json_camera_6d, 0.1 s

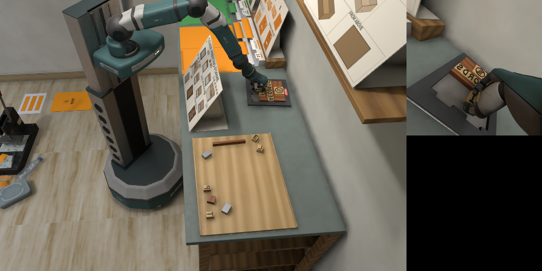R 294 -243 1673, 1 59 81, 100 3 -3, 14, tips 16 28 124, 16 68 125, 7 45 63. Base. Camera 1172, 0 -63 -77
{"arm": {"position": [0.294, -0.243, 1.673], "rotation": [0.039, -0.810, 0.586, 0.999, 0.028, -0.028], "gripper": 0.014, "thumb": [0.016, 0.028, 0.124], "index": [0.016, 0.068, 0.125], "middle": [0.007, 0.045, 0.063]}, "base": [0.000, 0.000, 0.000]}

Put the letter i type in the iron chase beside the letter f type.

{"arm": {"position": [0.294, -0.239, 1.675], "rotation": [0.038, -0.810, 0.586, 0.999, 0.026, -0.029], "gripper": 0.000, "thumb": [0.017, 0.036, 0.122], "index": [0.017, 0.058, 0.123], "middle": [0.007, 0.045, 0.064]}, "base": [0.000, 0.000, 0.000]}
